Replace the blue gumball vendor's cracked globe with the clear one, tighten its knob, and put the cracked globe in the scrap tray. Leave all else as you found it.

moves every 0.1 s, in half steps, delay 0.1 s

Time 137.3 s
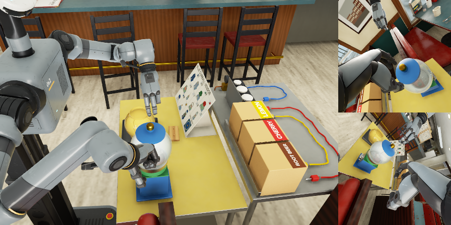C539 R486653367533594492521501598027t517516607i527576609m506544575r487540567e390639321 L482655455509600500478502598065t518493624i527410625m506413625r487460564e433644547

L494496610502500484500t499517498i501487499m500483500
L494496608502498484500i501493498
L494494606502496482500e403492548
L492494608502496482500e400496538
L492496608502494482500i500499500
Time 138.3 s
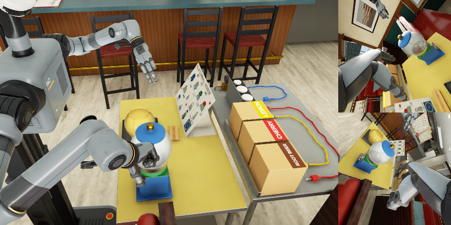C539 R486652368533594492520501598027t517516607i527576609m506544575r487540567e390639321 L478652510540591503472509596096t517513622i529394623m506393625r487460567e384645568

hold
hold
hold
L500500502
hold
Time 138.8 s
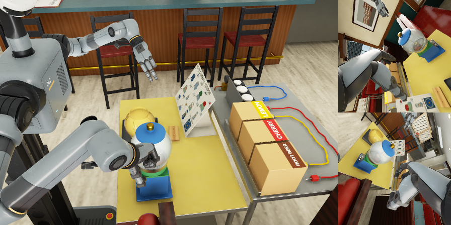C539 R486652368533594492521501598027t517516607i527576609m506544575r487540567e390639321 L478652513541591505471508595096t517513622i529394623m506393625r487460567e381646567

hold
hold
hold
hold
hold
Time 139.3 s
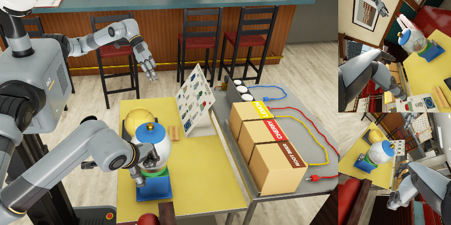C539 R486652368533594492521501598027t517516607i527576609m506544575r487540567e390639321 L478652513541591505471508595096t517513622i529394623m506393625r487460567e381646567

hold
hold
hold
hold
hold
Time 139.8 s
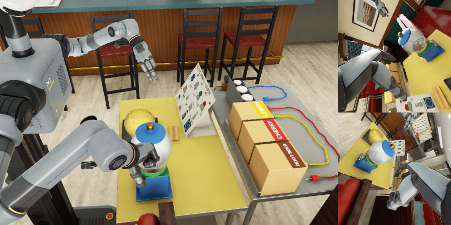C539 R486652368533594492521501598027t517516607i527576609m506544575r487540567e390639321 L478652513541591505471508595096t517513622i529394623m506393625r487460567e381646567

done
